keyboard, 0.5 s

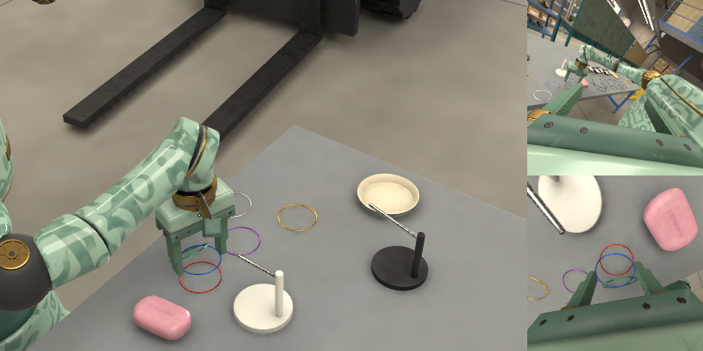R -108 853 836, 0 100 0, -82 0 -57, 67. L -278 574 1221, 3 7 -100, -92 -38 -6, 110. Camera 1746, -1 64 77, 100 1 0

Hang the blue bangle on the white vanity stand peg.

R> d20 r14 s27 k12 q5 l12 x3
